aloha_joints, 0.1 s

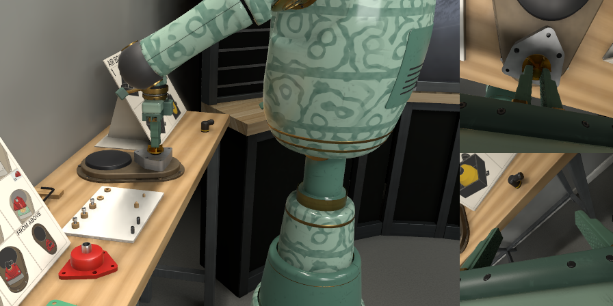R joints -27 64 -25 119 -16 -23 -75, 324 -307 954, 73 29 -62, 4 -92 -39, 110. L joints 52 30 -77 90 87 -99 -61, 421 145 946, 0 0 -100, 51 -86 0, 13. Torso joints 504. Base. Camera -426 1113 1422, 50 -79 -37, -84 -55 4
[0.908, 0.528, -1.342, 1.576, 1.516, -1.727, -1.058, 0.12, -0.466, 1.124, -0.437, 2.071, -0.274, -0.393, -1.307, 1.00, 0.504, 0.000, 0.000, 0.000]

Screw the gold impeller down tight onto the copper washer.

[0.914, 0.529, -1.352, 1.571, 1.508, -1.707, -1.538, 0.00, -0.460, 1.124, -0.442, 2.071, -0.270, -0.395, -1.309, 1.00, 0.503, 0.000, 0.000, 0.000]
